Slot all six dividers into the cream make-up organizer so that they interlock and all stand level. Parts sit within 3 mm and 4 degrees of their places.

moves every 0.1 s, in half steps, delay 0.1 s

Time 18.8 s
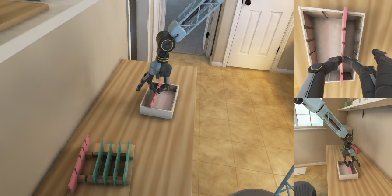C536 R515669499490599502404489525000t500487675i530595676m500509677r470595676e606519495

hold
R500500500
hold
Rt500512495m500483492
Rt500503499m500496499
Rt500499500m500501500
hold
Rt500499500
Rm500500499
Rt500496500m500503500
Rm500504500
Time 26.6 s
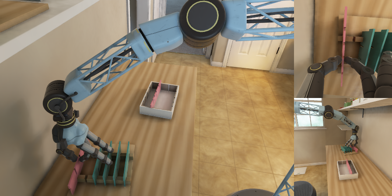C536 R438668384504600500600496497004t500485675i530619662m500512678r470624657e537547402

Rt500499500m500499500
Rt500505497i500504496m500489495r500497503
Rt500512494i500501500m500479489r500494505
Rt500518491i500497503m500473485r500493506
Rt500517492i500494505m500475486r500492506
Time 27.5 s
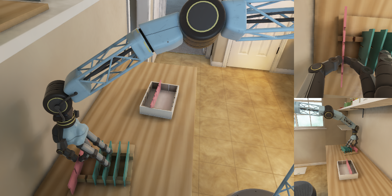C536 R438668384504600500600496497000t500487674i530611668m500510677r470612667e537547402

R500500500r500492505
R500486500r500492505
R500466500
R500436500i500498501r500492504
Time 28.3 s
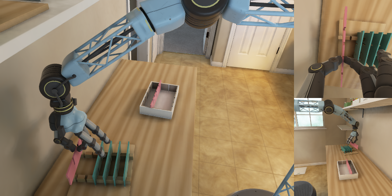C536 R439653386504600500600496502000t500488674i530606671m500510677r470598675e538532408

R558474573498446498500i500494503
R558482571498446498500
R558486571498446498500
R558488573498446498500i500497501
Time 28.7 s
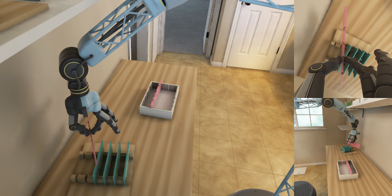C536 R450646400504600501593495538000t500488674i530599675m500510677r470595676e544517424

R558490571500446498500
R558490571500446498500i500497501
R558492571500448496500
R558492573500448496500
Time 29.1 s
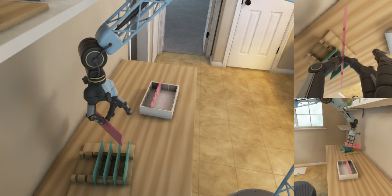C536 R462644415504600503571495570000t500488674i530596676m500510677r470595676e551510439

R558494571500446498500e543474559
R558496571500446498500e546474558
R558496571500446498500e546480558
R558496571500448496500e550482558
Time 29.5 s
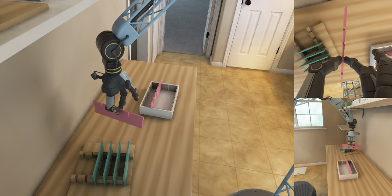C536 R474643429504600505540494592000t500488674i530595676m500510677r470595676e560505451

R558498571500448498500e550484556
R558498571500448498500
R558498571500446498500
R558500571500446498500
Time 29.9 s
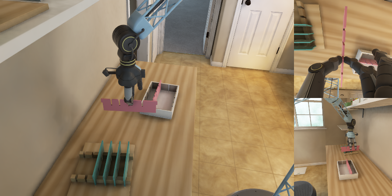C536 R486643444503600507503493600000t500488674i530595676m500510677r470595676e571501463

R558502571500446498500
R558502571502446498500
R558502571502446500500
R558502571502448500500
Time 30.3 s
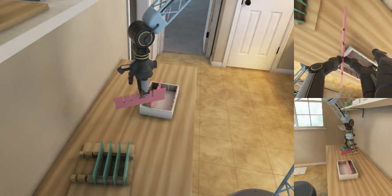C536 R498643459501600509465492593000t500488674i530595676m500510677r470595676e583499474

R560504573500448500500
R560506573500446498500
R558508571502446498500
R556508571502446500500
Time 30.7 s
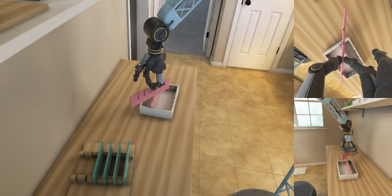C536 R510644474498600509433492573000t500488674i530595676m500510677r470595676e597498484

R558510569502448500500
R556514569502450500500
R551520562502454500500
R541528549500462500500
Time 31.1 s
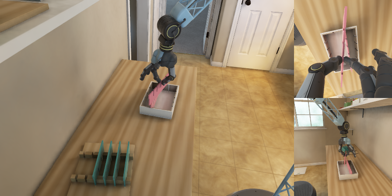C536 R521646488495599509410491544000t500488674i530595676m500510677r470595676e611500492

R528534534500474500500
R514534518500486500500
R504528504
R500514500
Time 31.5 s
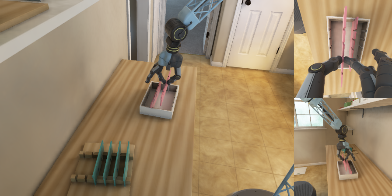C536 R528653496493599508403491524000t500488674i530595676m500510677r470595676e617505496

R500504500
hold
hold
hold
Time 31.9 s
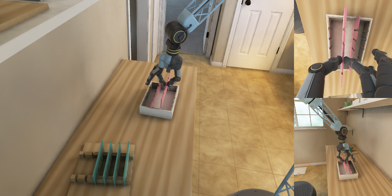C536 R528655496493599508403491524000t500488674i530595676m500510677r470595676e617506497

hold
hold
R500500498
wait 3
R500500500
R498502502498500496500
R498506502499500494500
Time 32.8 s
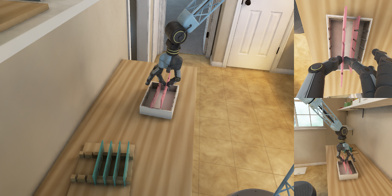C536 R528655496493599508403491524000t500488674i530595676m500510677r470595676e617506497

R498508500498500496500
R498508498
R500506500
R500506500
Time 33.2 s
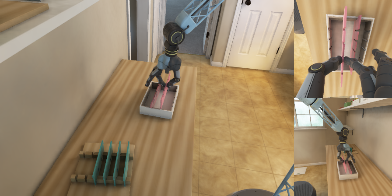C536 R527657496496600507403494524000t500488674i530595676m500510677r470595676e615509497

R498506498
R498506496
R500504496
R500506498498500500500
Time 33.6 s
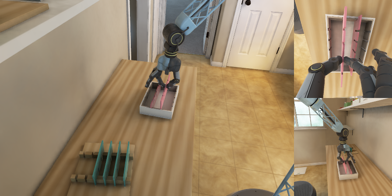C536 R527658495496600507403494524000t500488674i530595676m500510677r470595676e615510497

R500506500496500502500
R502508502496500502500
R502508502494500501500
R500508502
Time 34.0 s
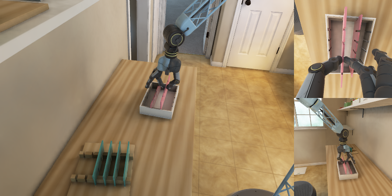C536 R527660496495600505403494524000t500488674i530595676m500510677r470595676e616511497

R500510502496500502500
R500510502
R502512502
R502512502
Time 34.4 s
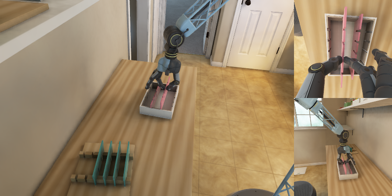C536 R527662496495600502403494525000t500488674i530595676m500510677r470595676e617514499

R500512500
R500512500
R500512500
R500510500
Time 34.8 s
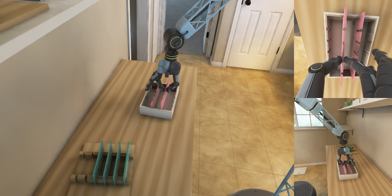C536 R527664496495600502403494525000t500488674i530595676m500510677r470595676e617516499

R500510500
R502510500
R502512500
R500512500
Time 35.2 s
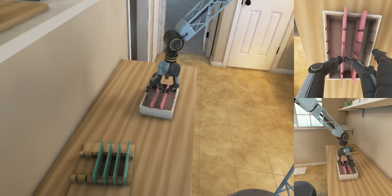C536 R528667496495600502403494525000t500488674i530595676m500510677r470595676e616518499

R500512500
R500510498
hold
hold
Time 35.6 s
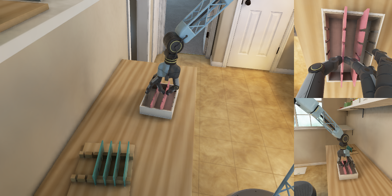C536 R528669496495600502403494525000t500488674i530595676m500510677r470595676e616520499

hold
R500500500t500511495m500483492
Rt500503499m500496498
Rt500499500m500501500
hold
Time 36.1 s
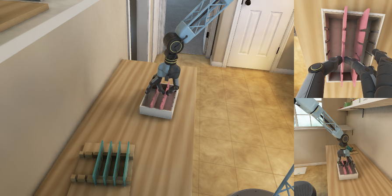C536 R528669496495600502403494525001t500487675i530595676m500511677r470595676e615520499

Rt500499500
Rt500499500m500500499
Rt500497500m500502500
Rm500502500
hold
Ri500513493m500502500r500513493
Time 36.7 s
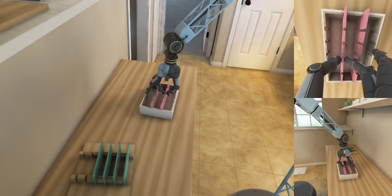C536 R528669496495600502403494525006t500484675i530595676m500513677r470595676e615520499

R500494500t500499501i500517491m500503501r500517491
R500480500t500498501i500517490r500520487
R495462493i500515490r500516489
R481448472500498500500i500513490r500513490
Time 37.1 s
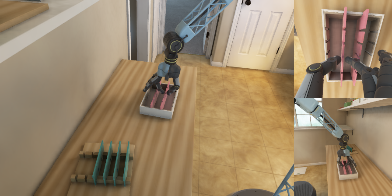C536 R527668496495600502403494525011t500482675i530610668m500516678r470611668e616519499

R464444443500496500500i500510492
R445456415500494500500r500503497
R435472400500494498500r500502498
R432482391500494498500r500503497
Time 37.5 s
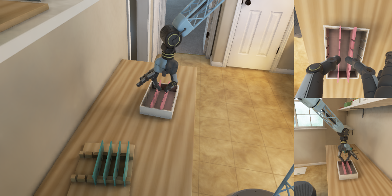C536 R521658486494600502403494522012t500482676i530623658m500516678r470622659e611512496

R430486391500494500500r500504496
R430490391498494500500
R430492393498494500500r500504496
R430494393500494500500r500505496
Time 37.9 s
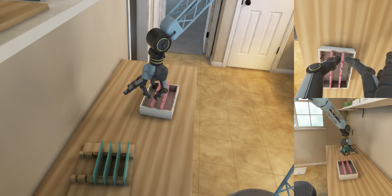C536 R507655464495600502402494518012t500482676i530624657m500516678r470621660e596511487

R432496391500494500500
R430496389500494500500r500503497
R430498391500494500500
R430500391500494500500
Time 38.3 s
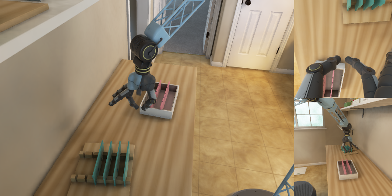C536 R492654442495600501401495514012t500482676i530624657m500516678r470625656e581513477

R432502391500492500500
R430502393500492502500
R430502393500494502500
R432506393500494500500
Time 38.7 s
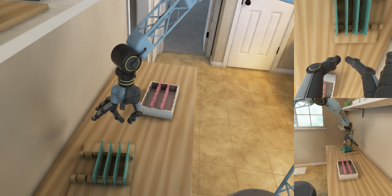C536 R478654420495600501401495509012t500482676i530624657m500516678r470625656e566518463

R432508393500494500500
R433512398500494502500
R440514406500494502500
R452516424
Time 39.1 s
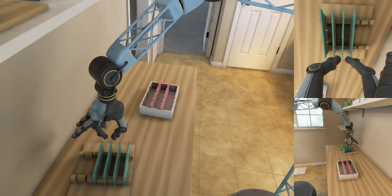C536 R464656399496600501400496505012t500482676i530624657m500516678r470625656e553526447

R464518445500498502500
R479520469500498502500
R491518487
R498510498
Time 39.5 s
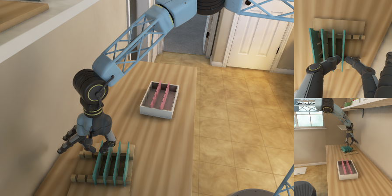C536 R456659387496600501400496503012t500482676i530624657m500516678r470625656e547533436

R500504498
hold
hold
R502512500
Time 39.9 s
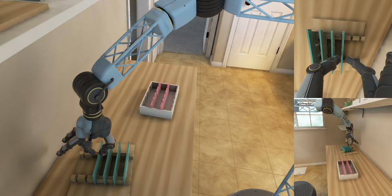C536 R456661386495600501400495503012t500482676i530624657m500516678r470625656e547534435

R502524500
R502530500
R500528500
R500522500
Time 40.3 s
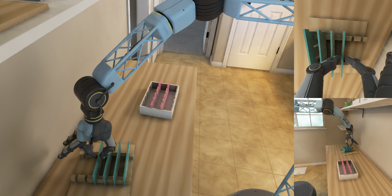C536 R456665386495600501400495503012t500482676i530624657m500516678r470625656e546536435

R500518500
hold
hold
hold
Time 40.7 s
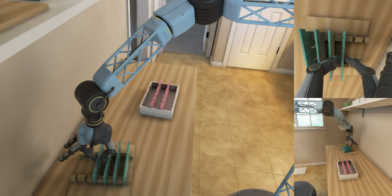C536 R456668386495600501400495503012t500482676i530624657m500516678r470625656e546539434

hold
Rt500501500m500498500
Rt500505500m500495500
Rm500495500
Rt500505500m500495500
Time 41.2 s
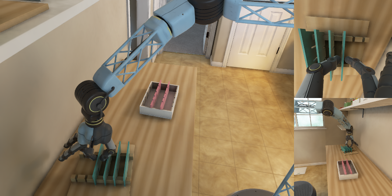C536 R456668386495600501400495503009t500483676i530624657m500515678r470625656e546539434

Rt500505500m500495500
Rt500503499m500495498r500499501
Rt500509495i500495504m500484492r500494505
Rt500515492i500493506m500474486r500493506
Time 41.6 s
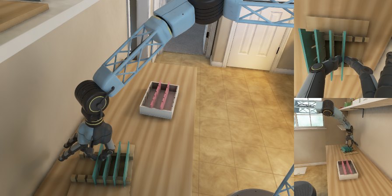C536 R456668386495600501400495503002t500487676i530624657m500511679r470625656e546539434

Rt500517491i500492506m500473485r500493506
R500500500t500517492i500492506m500473485r500492506
Ri500492506r500492506
Ri500492505r500492506
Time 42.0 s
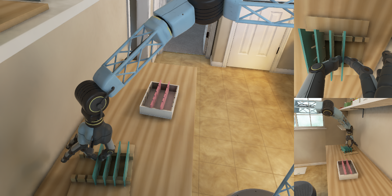C536 R456668386495600501400495503000t500488675i530615664m500510677r470617664e546539434

Ri500492505r500492505
Ri500508494r500508494
hold
Ri500511492r500511492
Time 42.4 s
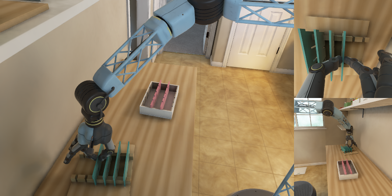C536 R456668386495600501400495503000t500488675i530609669m500510677r470610668e546539434

Ri500509492r500509492
Ri500507494r500507493
hold
Ri500502499
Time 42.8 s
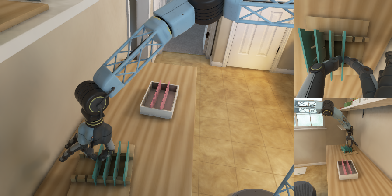C536 R456668386495600501400495503000t500488675i530622658m500510677r470623658e546539434

hold
hold
hold
R500482500
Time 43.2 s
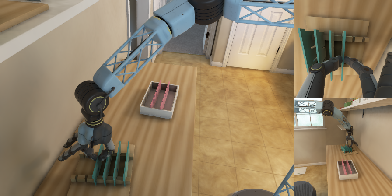C536 R456668386495600501400495503000t500488675i530625657m500510677r470626655e546539434

R502462500
R502432502
R505414509500504500500e508434515
R518414534500516500500
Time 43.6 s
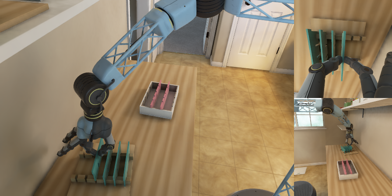C536 R456659386495600501400495503000t500488675i530625657m500510677r470626655e547534436

R537432565498528500500
R552456593498536500500
R555470601498540500500
R557480599498542500500
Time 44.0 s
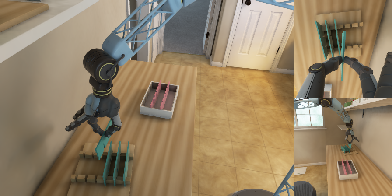C536 R464647400494600501403494523000t500488675i530625657m500510677r470626655e553519446

R555484597498542500500
R557486599498540500500
R557488599500540500500
R557490599500540500500
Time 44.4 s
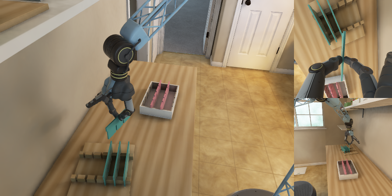C536 R475643420493600502414493550000t500488675i530625657m500510677r470626655e565510459

R555492597500542500500
R557496599498542500500
R555496599500540500500
R555496599500540500500
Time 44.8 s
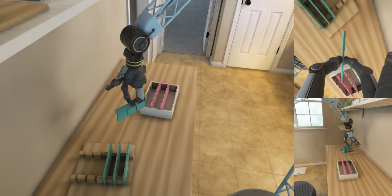C536 R487642440493600503432493573000t500488675i530625657m500510677r470626655e576503470

R555496599500540502500
R557498599500542502500
R557500599502542500500e547476528
R555502597502540500500e544478523
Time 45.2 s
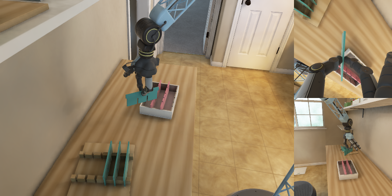C536 R498642461493600505456492590000t500488675i530625657m500510677r470626655e588498478

R553504597502540500500e546482523
R557506599500540502500e547488526
R555506599502540502500e545492525
R555508601502540500500e543496525
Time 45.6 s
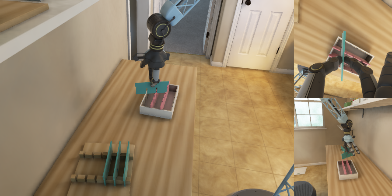C536 R510643481494600507484492598000t500488675i530625657m500510677r470626655e597495483

R553510597502540500500e540500523
R552514593502538500500e534502520
R549516584502536502500e530504518
R538520569502530502500
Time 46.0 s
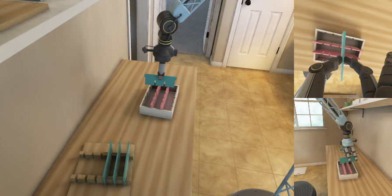C536 R521645500496599510512491599000t500488675i530625657m500510677r470626655e605495488

R528524552502522500500
R515524528502512500500
R507522511
R502512502
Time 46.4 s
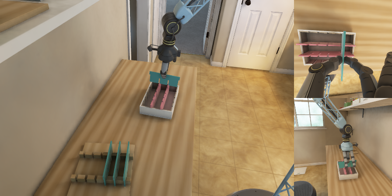C536 R526650510497599511525490596000t500488675i530625657m500510677r470626655e609498490

hold
hold
hold
R498498498
R496500498498500502500
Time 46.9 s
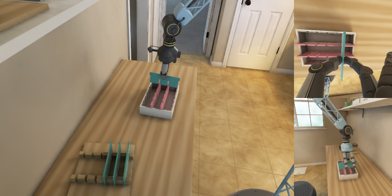C536 R526651510497599511525490596000t500488675i530625657m500510677r470626655e608499490

R496500496
hold
R500500498
R500502500
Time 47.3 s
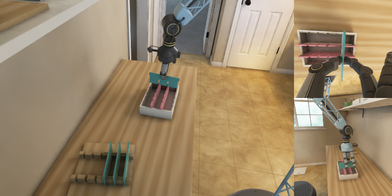C536 R525651509496599510525491596000t500488675i530625657m500510677r470626655e609499491

R500506500
R500508500
R500510500
R500510500
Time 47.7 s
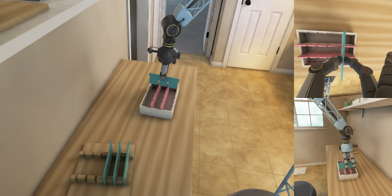C536 R525652509496599510525491596000t500488675i530625657m500510677r470626655e608500491

R500512500
R500512498
R500512498
R500510498
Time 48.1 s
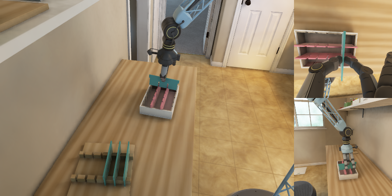C536 R525655509496599510525491596000t500488675i530625657m500510677r470626655e608502491

R500510500
R500510500
R500508500
R502506498
